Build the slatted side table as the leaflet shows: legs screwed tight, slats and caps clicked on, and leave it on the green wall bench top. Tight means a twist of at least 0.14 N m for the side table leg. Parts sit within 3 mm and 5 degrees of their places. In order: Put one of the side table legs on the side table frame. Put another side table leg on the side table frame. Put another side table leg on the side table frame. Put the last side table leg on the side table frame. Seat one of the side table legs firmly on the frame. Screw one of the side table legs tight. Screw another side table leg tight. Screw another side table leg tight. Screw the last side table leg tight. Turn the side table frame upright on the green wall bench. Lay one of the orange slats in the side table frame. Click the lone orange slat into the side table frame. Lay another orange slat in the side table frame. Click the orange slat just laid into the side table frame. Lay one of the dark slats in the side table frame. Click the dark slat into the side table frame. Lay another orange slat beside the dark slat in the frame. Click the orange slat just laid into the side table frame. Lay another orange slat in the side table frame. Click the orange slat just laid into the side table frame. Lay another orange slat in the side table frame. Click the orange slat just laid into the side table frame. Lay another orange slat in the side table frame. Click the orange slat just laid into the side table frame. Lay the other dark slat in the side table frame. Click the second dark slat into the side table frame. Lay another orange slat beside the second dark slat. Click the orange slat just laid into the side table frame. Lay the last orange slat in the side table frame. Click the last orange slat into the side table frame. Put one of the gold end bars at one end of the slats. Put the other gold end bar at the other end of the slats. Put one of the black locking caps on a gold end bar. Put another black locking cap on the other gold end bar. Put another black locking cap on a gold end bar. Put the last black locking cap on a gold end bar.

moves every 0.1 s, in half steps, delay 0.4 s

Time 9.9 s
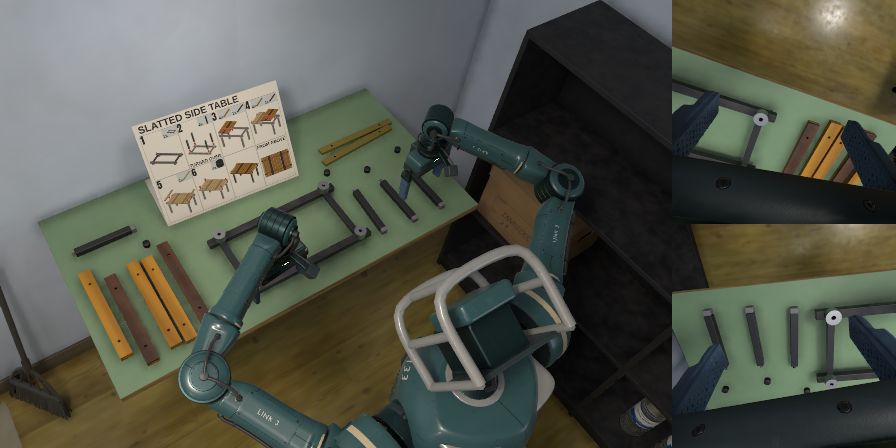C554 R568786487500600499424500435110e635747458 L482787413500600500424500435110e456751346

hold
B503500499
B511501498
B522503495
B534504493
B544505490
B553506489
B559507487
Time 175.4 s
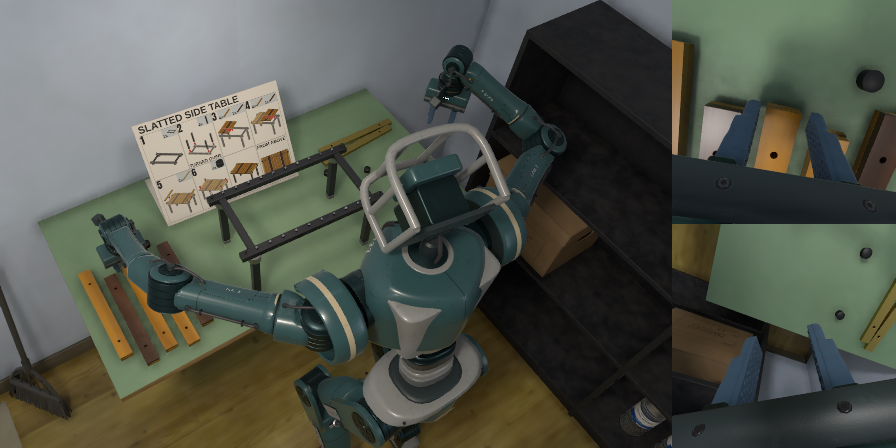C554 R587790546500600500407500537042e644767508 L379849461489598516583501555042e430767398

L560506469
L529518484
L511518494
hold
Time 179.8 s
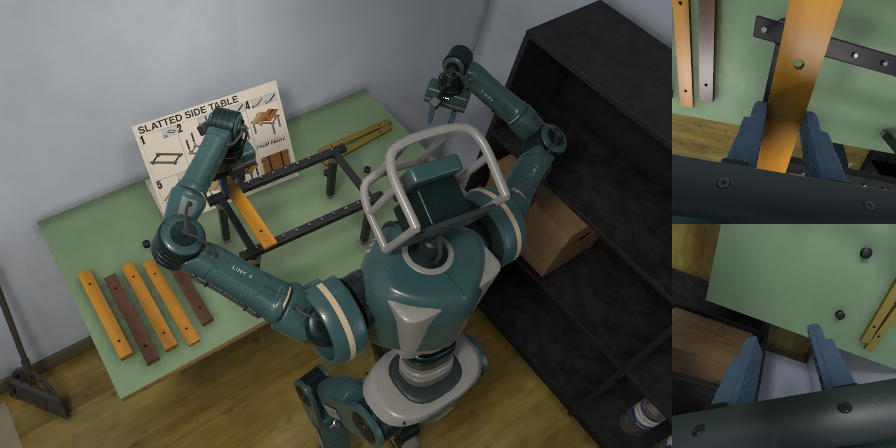C554 R587790546500600500407500537042e644767508 L455784478500600499584500553031e438734404

L607504570
L606514569
L606524569
L601536568501502499500
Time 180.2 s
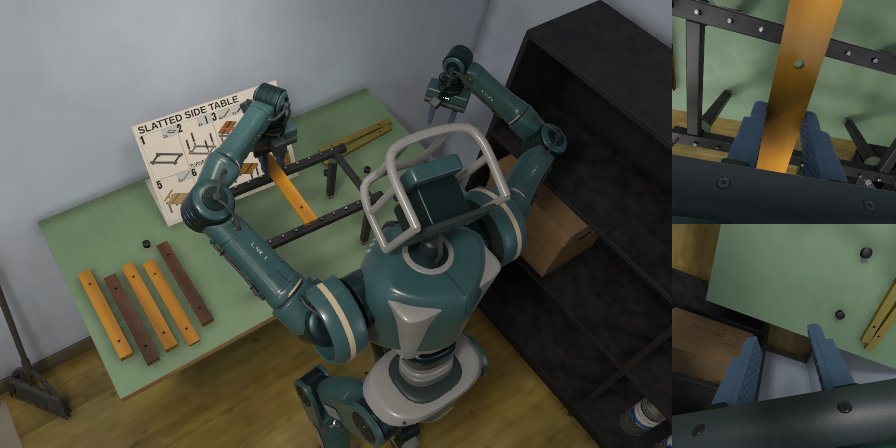C554 R587790546500600500407500537042e644767508 L478779493500600500585500553031e450729421

L597546566
L582552557
L561554543
L539548526
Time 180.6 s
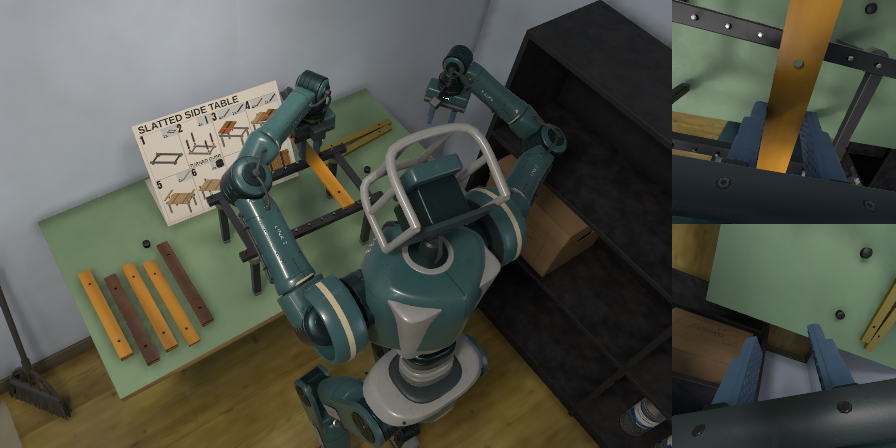C554 R587790546500600500407500537042e644767508 L500783508500600499585500552031e466731438

L517534514
L504520504
L499510501
hold
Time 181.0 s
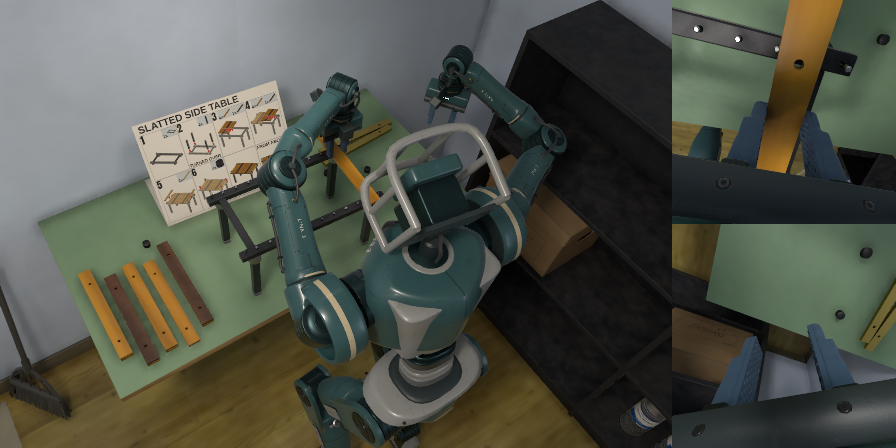C554 R587790546500600500407500537042e644767508 L516794518501600499586500552031e483739450

hold
hold
L507506501
L511512503499500501500
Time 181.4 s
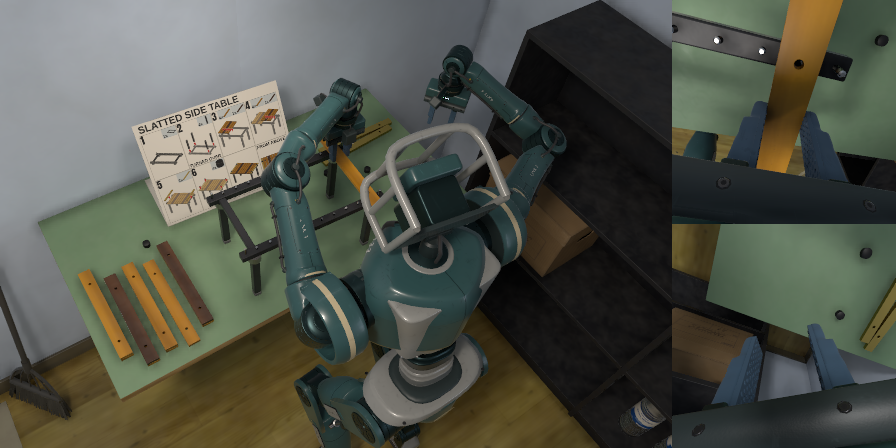C554 R587790546500600500407500537042e644767508 L517798520501600500586500552031e485742452

L510512501
hold
L500506500
L500508500
L500510500
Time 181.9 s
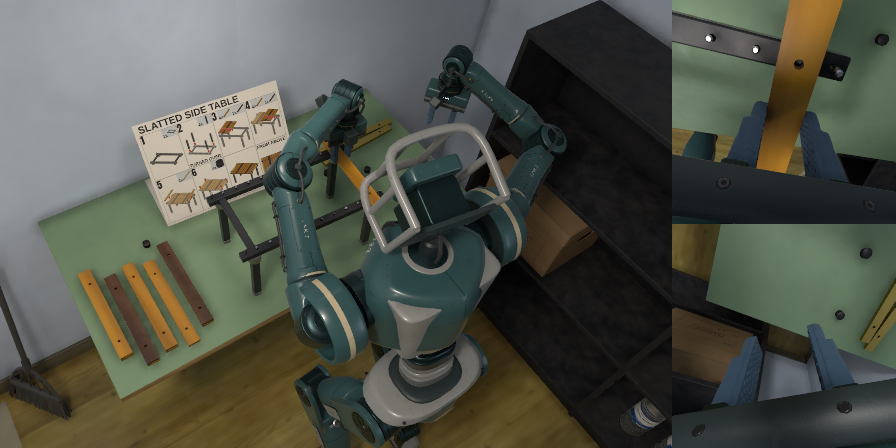C554 R587790546500600500407500537042e644767508 L518799520500600499586500552031e486743452

L500508500
hold
hold
hold
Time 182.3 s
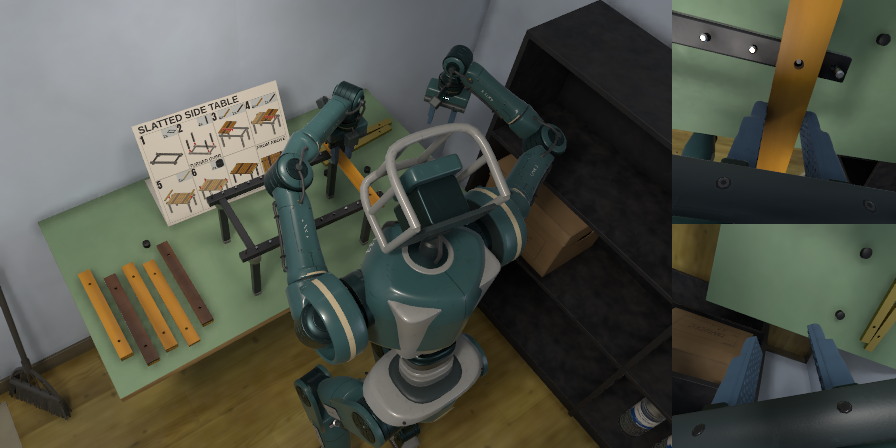C554 R587790546500600500407500537042e644767508 L519801520500600499586500552031e487743453

L500500500500500500511
hold
hold
hold
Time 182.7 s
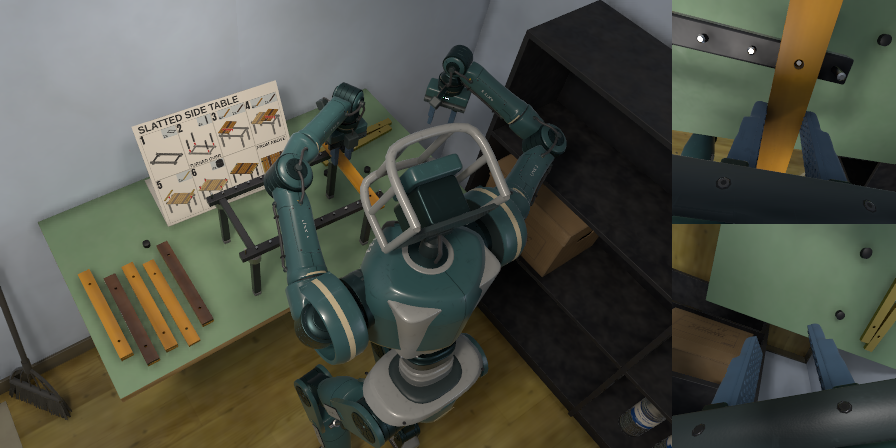C554 R587790546500600500407500537042e644767508 L519801520500600499586500552031e486744453

L501494493
L501482482
L501480462e470466479
L500488442
L502500441
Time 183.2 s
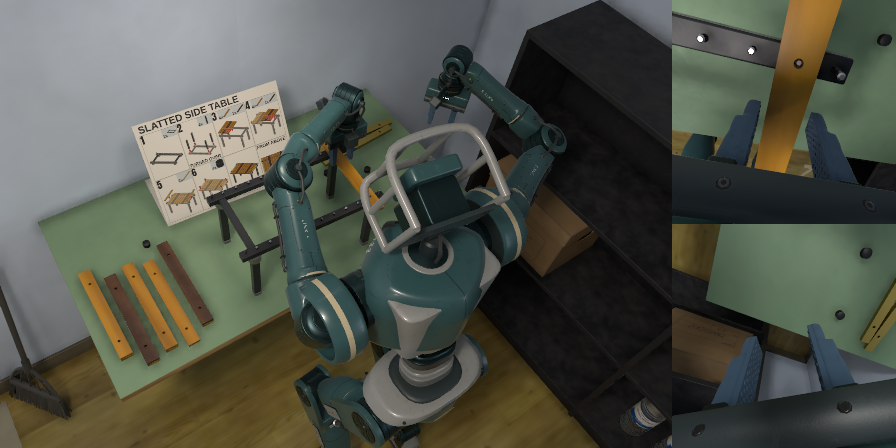C554 R587790546500600500407500537042e644767508 L519801520500600499586500552042e486744453

L502508455
L502514475
L501520490
L500522497
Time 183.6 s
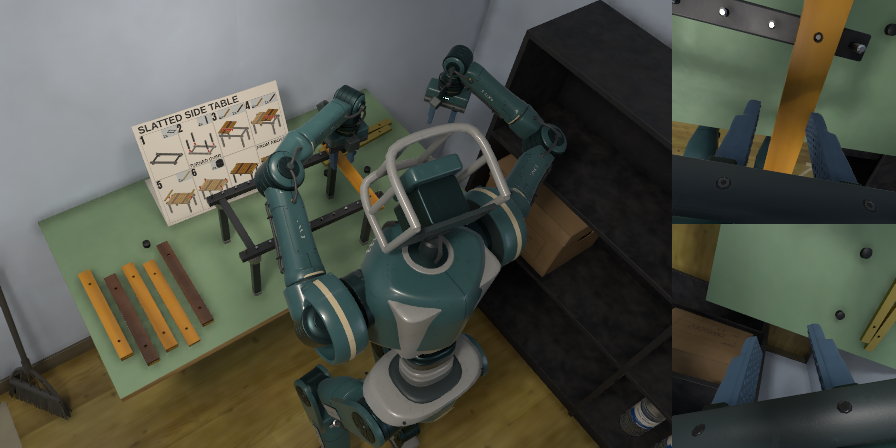C554 R587790546500600500407500537042e644767508 L519799513500600500586500552042e480738449

L499522499
L499526499
hold
hold
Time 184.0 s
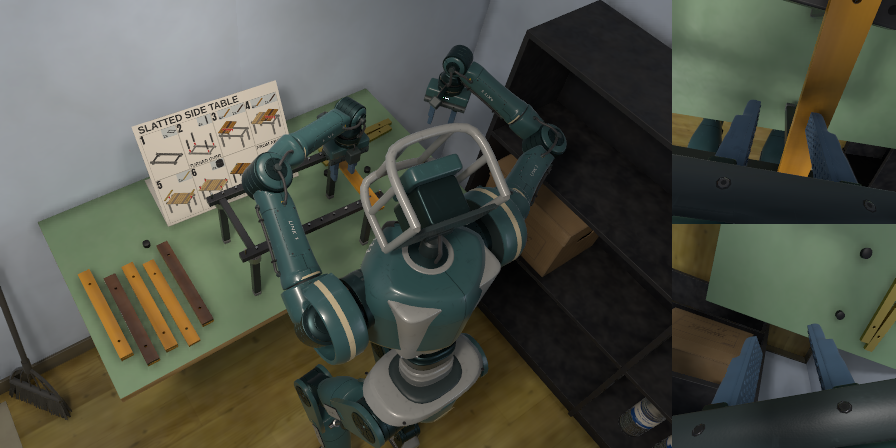C554 R587790546500600500407500537042e644767508 L519801506500600500586500552042e476736446

L499504499
L496484499
L486466492
L470452479
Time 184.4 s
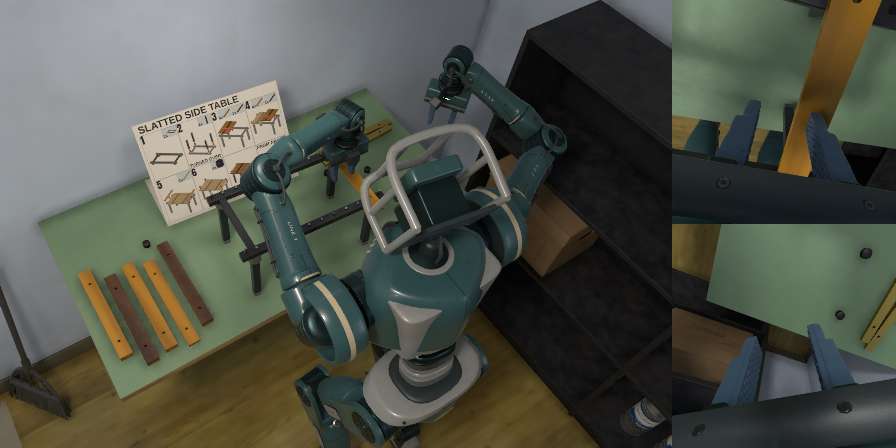C554 R587790546500600501407500537042e644767508 L519801506501600501586498552042e475737446

L440446461
L410442446
L393450438
L384460435500498500500
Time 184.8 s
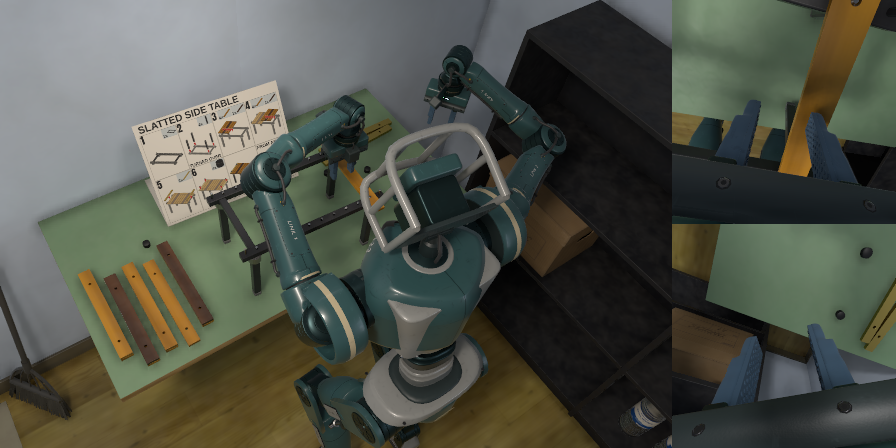C554 R587790546500600500407500537042e644767508 L518798506500600500586500552042e475735445

L380474437
L376486435e428500408
L377498437e436508410
L375506437e441518412
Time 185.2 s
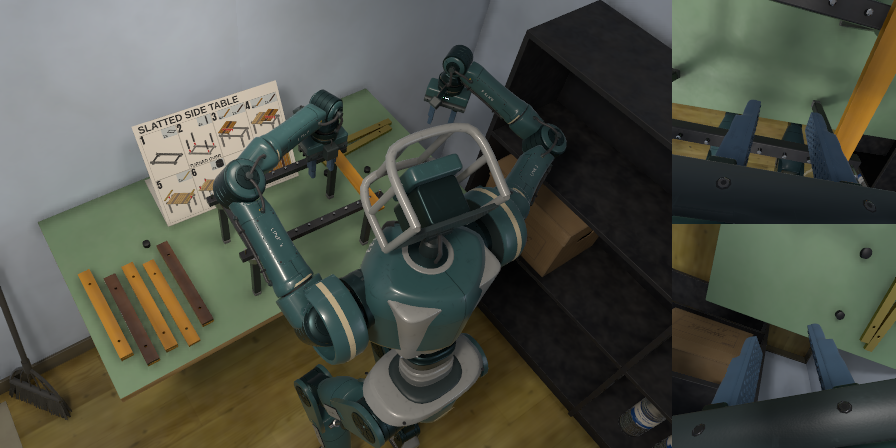C554 R587790546500600500407500537042e644767508 L502787496500600500586500552042e461729433

L376516441499498501500e448526416
L376526444e455532420
L377536445e462536424
L379544447500498500500
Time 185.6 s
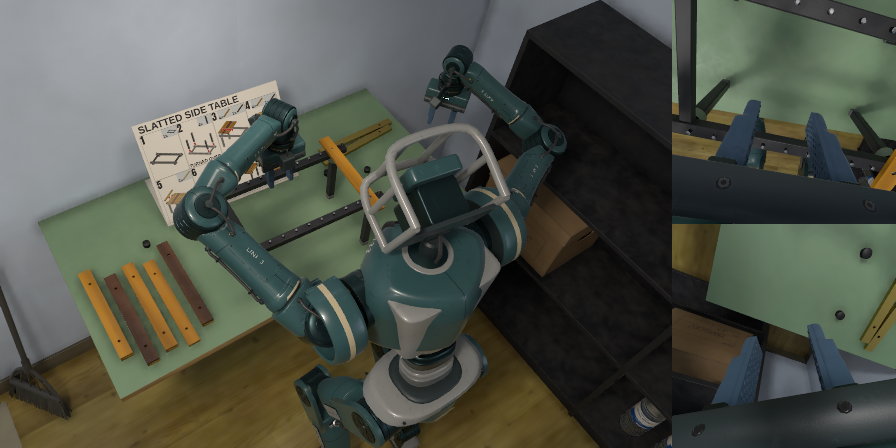C554 R587790546500600500407500537042e644767508 L477783482500600500585500552042e445729414

L383552448
L386560451
L389572454
L398580459500498500500
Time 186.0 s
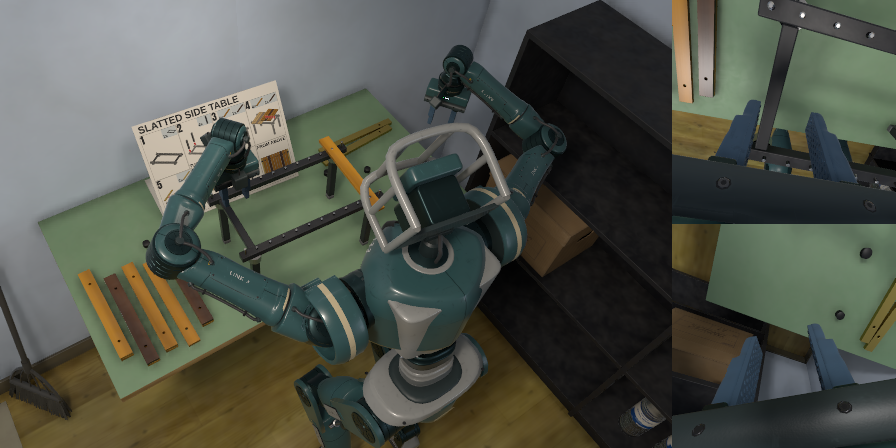C554 R587790546500600500407500537042e644767508 L451788470500600500585500553042e435736397

L403590462e491534475
L410598466e493536485
L422608472e493540496
L437614476
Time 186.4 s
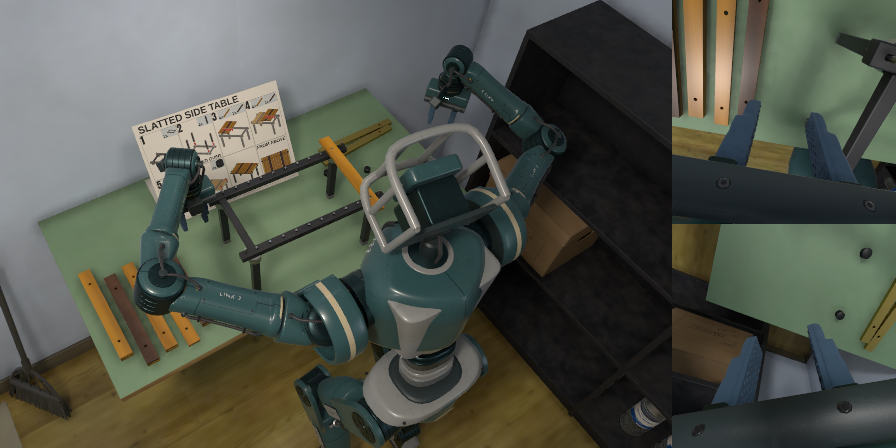C554 R587790546500600500407500537042e644767508 L427801459501600500584499554042e430745385

L459604485501498501500
L477588492
L490560499
L497538500
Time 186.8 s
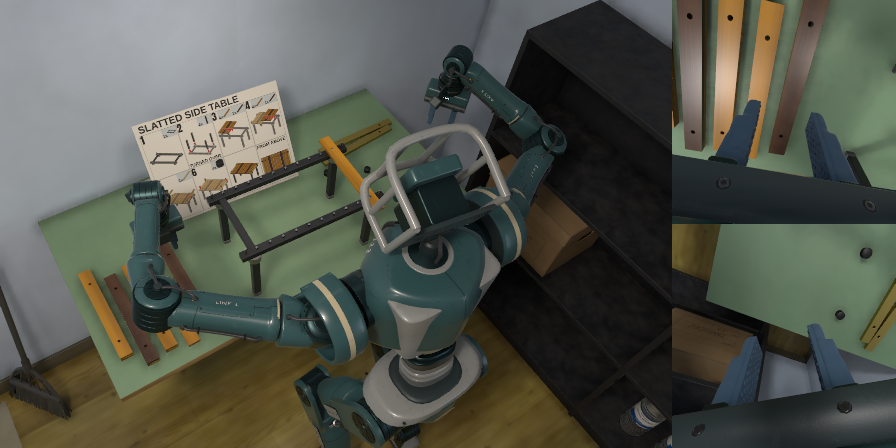C554 R587790546500600500407500537042e644767508 L408821452501600500584499555042e429753382

L500518503
L501506501
hold
hold
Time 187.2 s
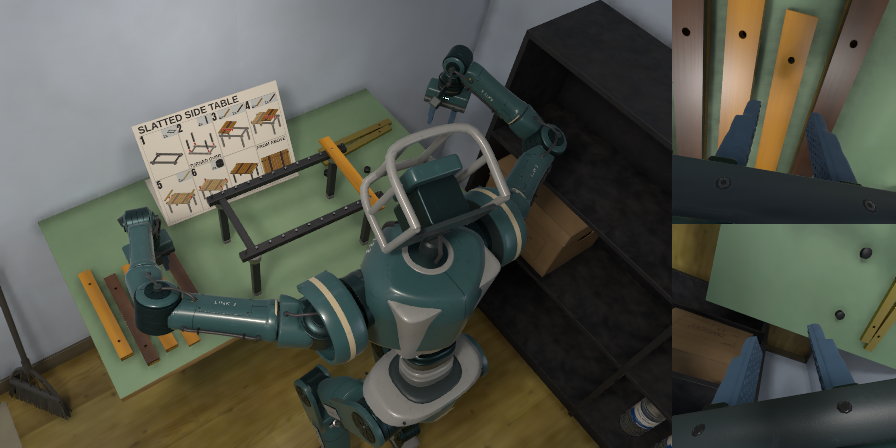C554 R587790546500600500407500537042e644767508 L402840449501600500583500555042e428761384

L503512494
L507526490
L507538487
L507540490500498500500
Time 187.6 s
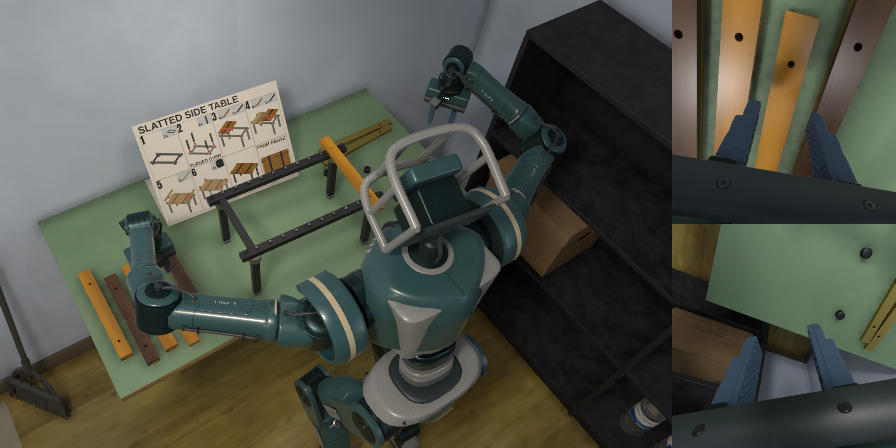C554 R587790546500600500407500537042e644767508 L402842450500600500583500555042e428762384

L506538494
L504532496
L501524499
L500518500
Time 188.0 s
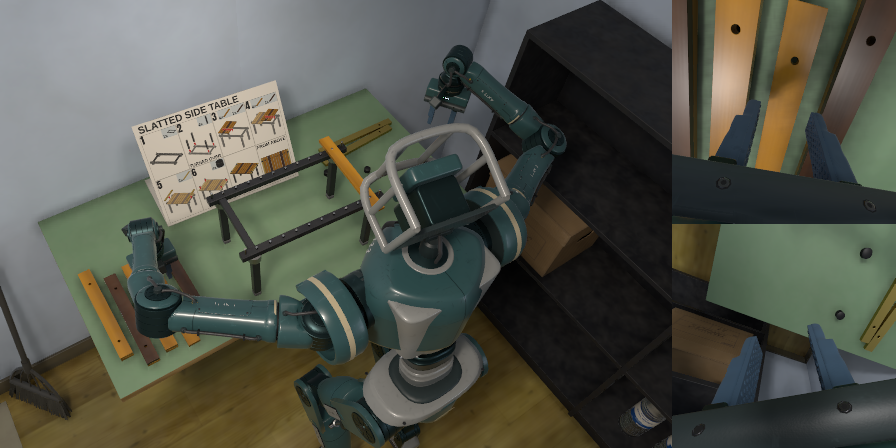C554 R587790546500600500407500537042e644767508 L403848448500600500583500555042e428763383

hold
hold
L500500500
hold
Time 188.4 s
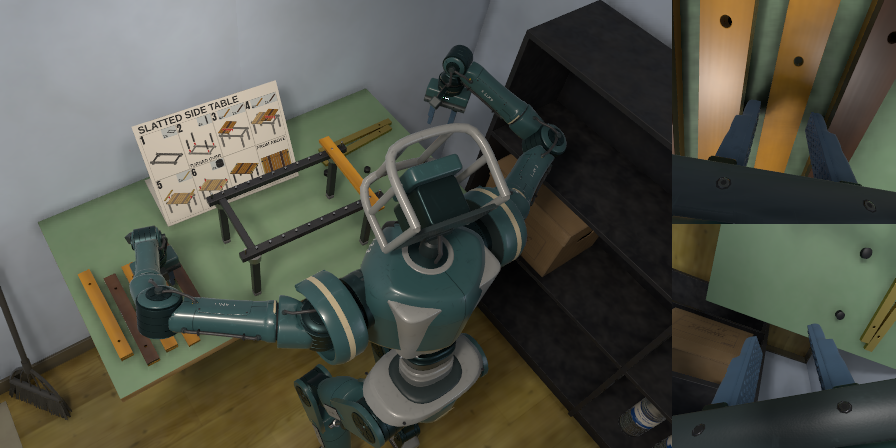C554 R587790546500600500407500537042e644767508 L404854447500600500583500556042e428766384

L500500500500500500460
L500500500500500500460
L500500500500500500460
hold
hold
L500500500500500500467
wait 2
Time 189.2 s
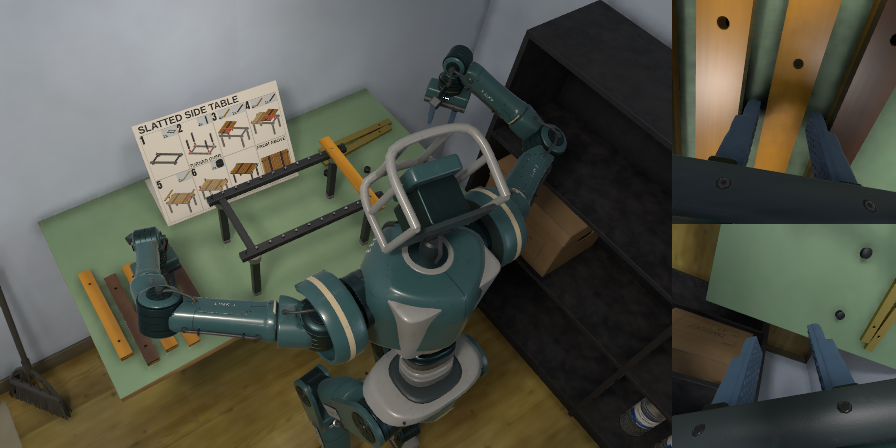C554 R587790546500600500407500537042e644767508 L404855447500600500583500556038e428766385

L500496500
L500474500
L501446501e501470487
L509410506
L519384512
L531372522
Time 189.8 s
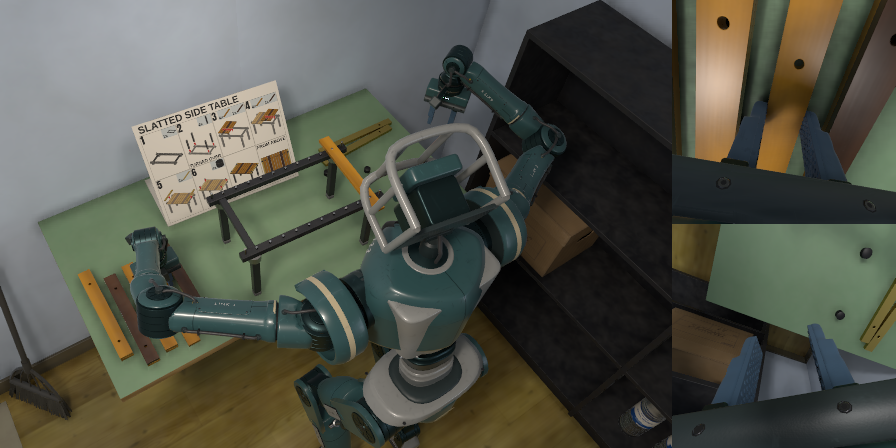C554 R587790546500600500407500537042e644767508 L404854447500600500583500556031e428766385

L544374529497502500500
L556382534
L563390541
L573396548500502500500e510450532
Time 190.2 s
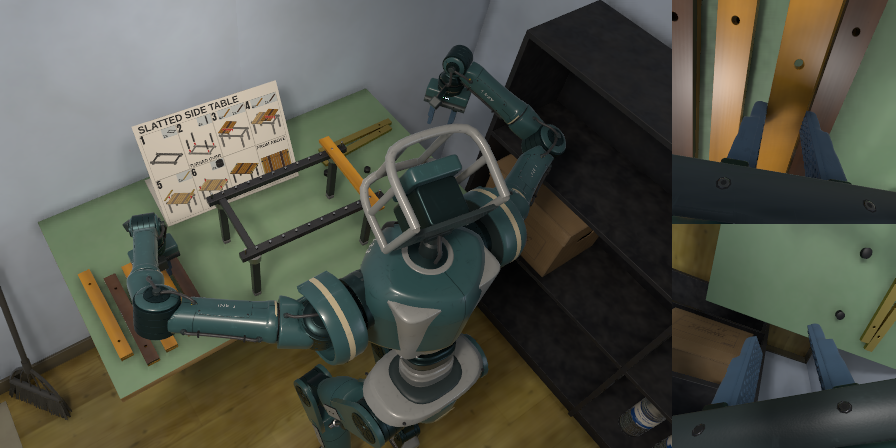C554 R587790546500600500407500537042e644767508 L406838448500600501583500556031e428759381

L580404552e515446542
L589412558
L593422559
L599430562499502499500
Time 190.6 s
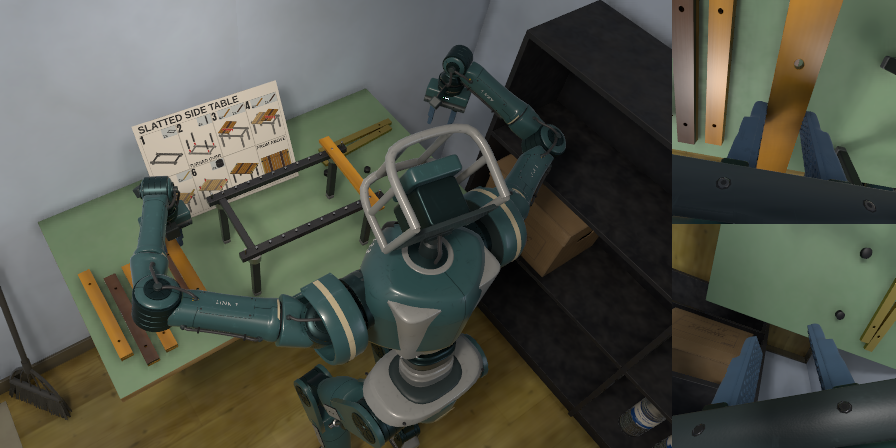C554 R587790546500600500407500537042e644767508 L416813455500600500583500555031e429751382

L603436566
L606448569500502500500
L607458568e547464578
L611468569e554468580
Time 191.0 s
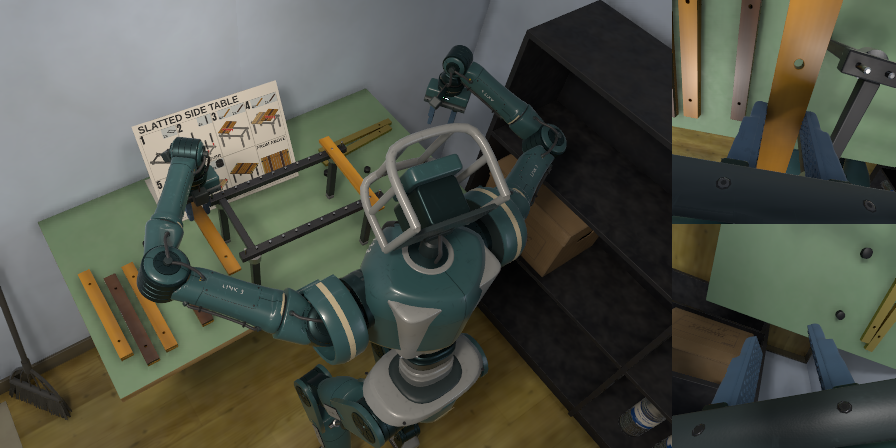C554 R587790546500600500407500537042e644767508 L434794467499600500584501555031e433740392

L614478572501502499500e561474584
L616490573
L614500572
L613514570500502500500
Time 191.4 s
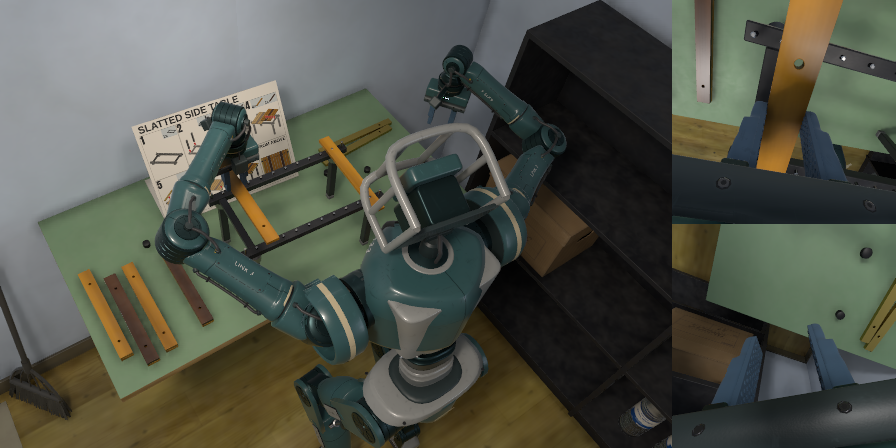C554 R587790546500600500407500537042e644767508 L456783481499600499584501554031e441733409

L613526570
L609542566
L601552562
L580558550
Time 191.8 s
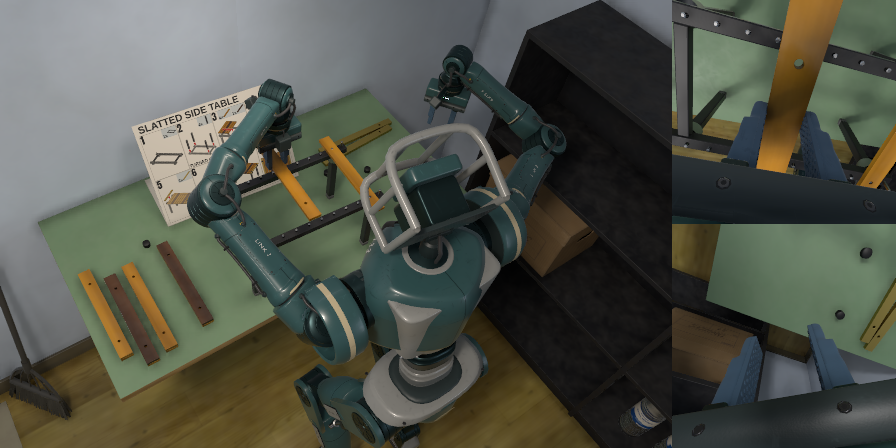C554 R587790546500600500407500537042e644767508 L480780496500600499585500553031e454729426

L557556536503502500500
L531546519
L511532508
L501516501
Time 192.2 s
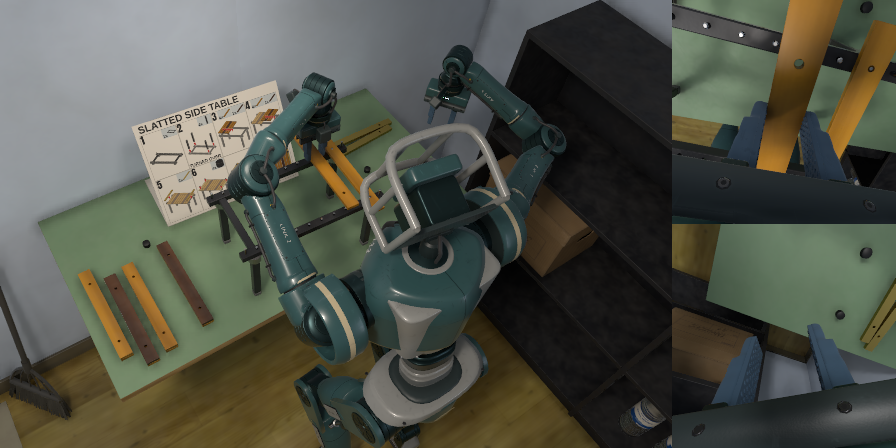C554 R587790546500600500407500537042e644767508 L503787510500600499585501552031e472734443

hold
hold
hold
L500504500497500497500
